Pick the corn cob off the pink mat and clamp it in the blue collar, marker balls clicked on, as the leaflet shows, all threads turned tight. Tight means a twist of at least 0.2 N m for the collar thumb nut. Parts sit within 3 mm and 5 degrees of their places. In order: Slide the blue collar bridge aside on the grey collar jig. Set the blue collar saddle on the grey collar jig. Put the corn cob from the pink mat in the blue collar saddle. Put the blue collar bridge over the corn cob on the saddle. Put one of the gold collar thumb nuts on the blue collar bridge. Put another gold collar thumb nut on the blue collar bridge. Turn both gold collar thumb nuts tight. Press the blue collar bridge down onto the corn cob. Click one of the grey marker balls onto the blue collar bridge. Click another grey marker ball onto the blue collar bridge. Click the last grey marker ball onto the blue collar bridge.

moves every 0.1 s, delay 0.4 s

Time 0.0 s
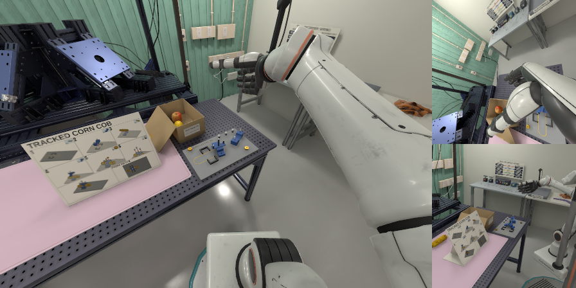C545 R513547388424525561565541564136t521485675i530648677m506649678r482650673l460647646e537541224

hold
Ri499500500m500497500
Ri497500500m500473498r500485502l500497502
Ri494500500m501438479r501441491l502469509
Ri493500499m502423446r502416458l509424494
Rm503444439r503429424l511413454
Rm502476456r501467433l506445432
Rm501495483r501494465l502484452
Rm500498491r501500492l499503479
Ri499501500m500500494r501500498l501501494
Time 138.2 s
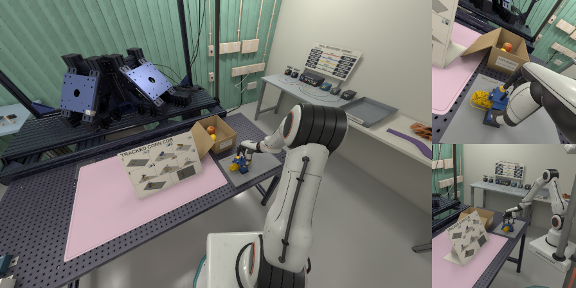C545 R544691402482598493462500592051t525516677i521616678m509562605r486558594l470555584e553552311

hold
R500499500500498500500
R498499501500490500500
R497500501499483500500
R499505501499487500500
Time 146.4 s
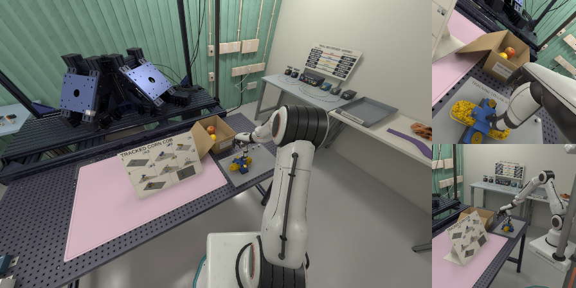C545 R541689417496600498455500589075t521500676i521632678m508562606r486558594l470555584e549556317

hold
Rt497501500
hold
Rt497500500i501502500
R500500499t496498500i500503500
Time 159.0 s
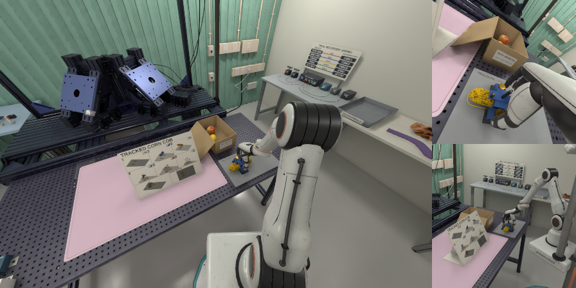C545 R544695402496600499477500597067t519505677i521621678m509564589r485561579l468560572e547550309

hold
Rr499500500
Rt507534499
Ri502471497
hold
hold
Rt508534498
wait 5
Rr501500500
hold
hold
hold
Rr499500500
hold
hold
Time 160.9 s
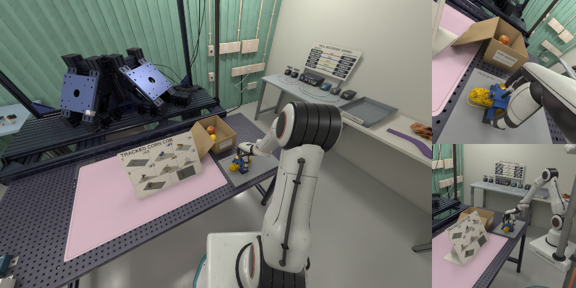C545 R544695402496600499476500597066t520505677i520621678m509564589r486561579l468560572e547550309

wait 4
R498501500499502500500t507531499i502474498m500500499r500501499l500500499
R499501500499503500500t507530499i502475498
R499501500500504500500t508534499i503472498l501500500
R498500499500504500500i503471498l501500501
R498500499t503536497i503466496m500500501r499500501
Rt497528497i503469496
Rt497529497
hold
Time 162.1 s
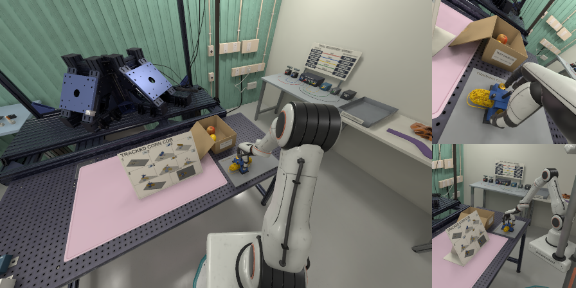C545 R544695402496600499480500598060t527511678i520620678m509564588r486562578l468560571e547550309

Rt498528497i504470496
Rt497526498i503472497
Rt497524498i504474497
Rt496523498i503476497
Rt495521498i503477498
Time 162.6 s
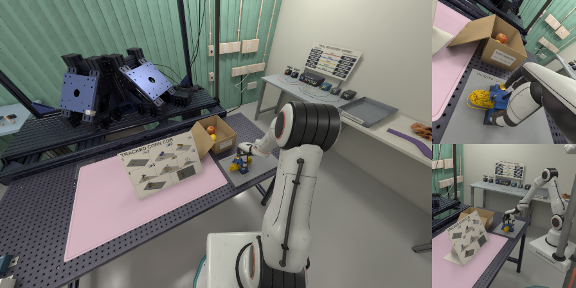C545 R544695402496600499482500598060t525511678i520620678m509564589r485562579l468560572e547549309

R500500498t495520498i503478498
Rt495518499i503480499
Rt495516499i503482499
Rt497508500i501491500
R500498498t499500500i499500500
Rt500499500i500501500
R500497498t500498500i500502500
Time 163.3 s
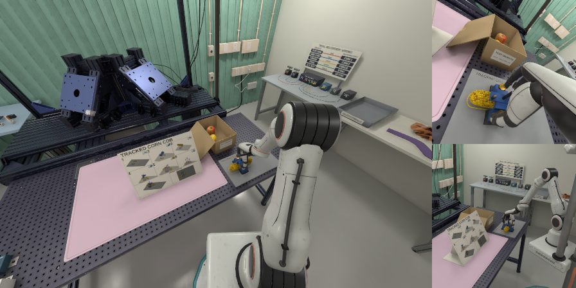C545 R544695402496600499482500598060t525510677i520620678m509564589r485562579l468560572e547549309

R500497499500498500500t500498500i501502500
R500498499500497500500t499497500i500502500
R500499499500496500500t499492500i501509500m500498506r500497504l501497503
R500500498500495500500t497490500i501512500m500497510r500498504l500498503
R501500498500495501500t497493500i501508500m500497511r500497509l501499506
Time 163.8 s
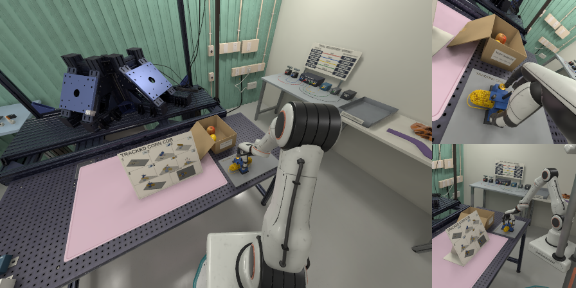C545 R544694402496600499482501598063t525509677i520622678m509564589r485562579l468560572e546549308

R501499499500496501500t498498499i501502500m500500509r500499506l501499504
R500499500500497500500m500501508l502497505
Rm500501505r500500503l501498505
Rr500500503l501499505
Rr500500503l501500503
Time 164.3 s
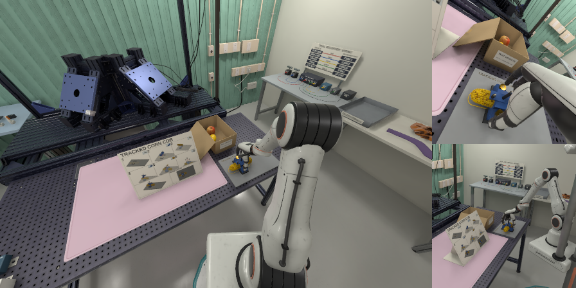C545 R544694402496600498474501597078t523499677i521634678m509561598r485559584l468558576e548549309

Rr500500503l501500502
Rr500499502
Rr500499502
hold
hold
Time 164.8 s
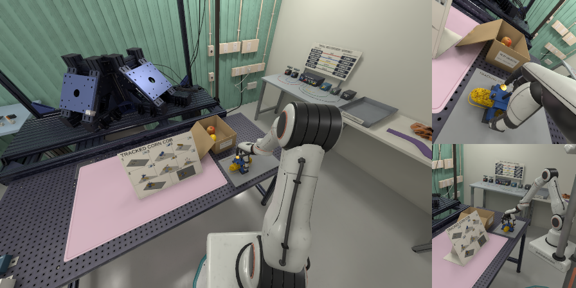C545 R544694402496600498472501596077t522499676i521633678m509562606r486558592l470555584e548550309

R500498499
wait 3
Rt500507500i500495500
Rt500512500i500489500
Rt500502500i500499500
Rt499509501i500494501m500500498r500500498l500501499
Rt500520501i501483501m500499495r500500496l500501497
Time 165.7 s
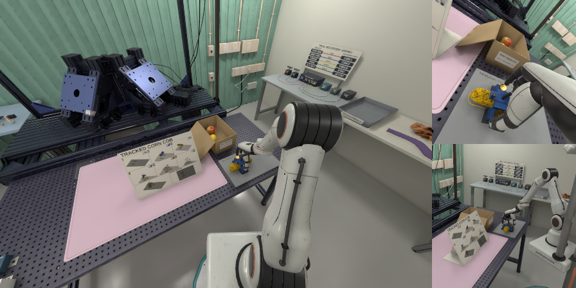C545 R544694402496600498472501596076t522500676i521633678m509562606r486557594l470555584e548550309

Rt501533499i502469499r500500496l501500496
R500499500500501500500t500535498i502468498m500500495r500500496l501501496
Rt497534496i503466497m500500495r500500496l501501496
Rt493532495i504466496r500501496l501501496
R501499499501499500500t491530496i504468497m500500496r500501496
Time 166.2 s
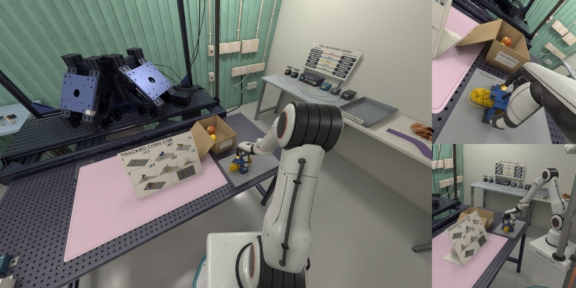C545 R544694402496600498472501596065t524507677i521626679m509562602r486557591l470556582e548550309

Rt490490500i501501500m500500504r500500503l500499503
Rt489488500i502502500m500500506
Rt487487499m500500507
Rt486487499m500501507r500500503l500500502
R503501498500499500500t485489499m499501508r500500503l500500503
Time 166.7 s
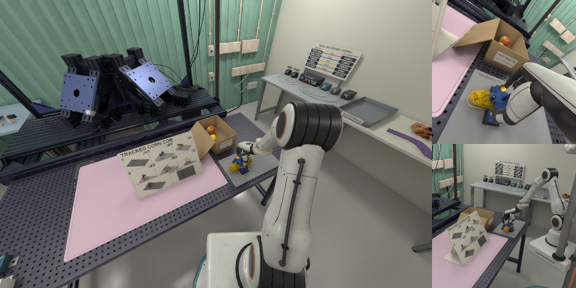C545 R544694402496600498475501597048t530521677i520620678m509562596r486558585l470557577e547549309

R503501498500504500500t485490499i502497500m499501507r500500503
R502500499501509500500t489492498i501501499m500500502r500500503l501500502
R501499499501507499500t493490498i501507499m500500497
R501499498500503499500t497489499i500512500m500500496r500500501
R500499499t506497501i499508501l500500501
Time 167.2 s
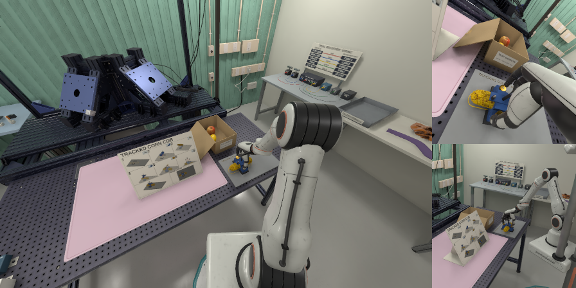C545 R544694402496600498476501597067t520505676i522625678m508562608r486557592l469556583e547549309

R500499499500499500500t509504502
R500499499500497500500t508507502i499499500
R500499499500496500500
R500500499500493500500
R500500499500490500500
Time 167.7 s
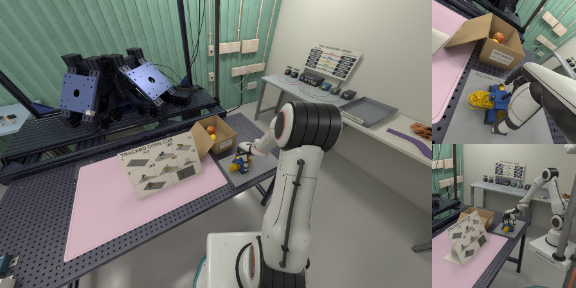C545 R544694402496600499485501599083t515494675i522634678m508562606r486557594l470556585e546549308

R500499499500488501500
R501499499500489501500
R501500499500492500500
R500500499500494500500
hold
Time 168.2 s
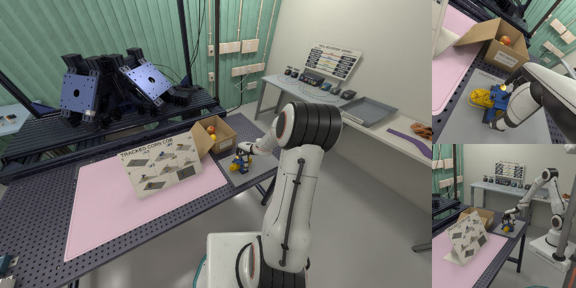C545 R544694402497600498472501596077t521500677i521633678m508562606r486557594l470556585e547549309

hold
hold
Rt500504500i500494500
Rt500510500i500488500
Rt500511500
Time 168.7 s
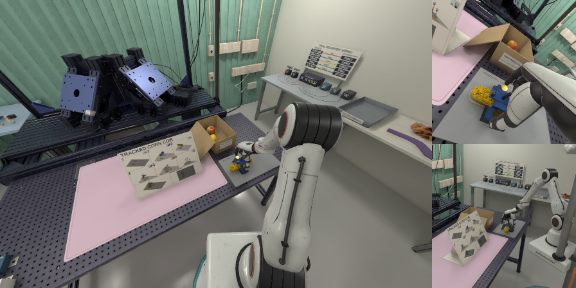C545 R544694402497600497461501592077t521500677i521633678m508562606r486557594l470556585e549551311

Rt500506501i500495501m501499498r500500499l500500499
R500498499t501517501i501483501m501499495r500500496l501500496
Rt502530500i502470500
R500499499500501500500t501535499i502466499m500500495r500500496l501501496
Rt501536498i502465498m500500495r500500496l501501496
Rt502536498r500500496
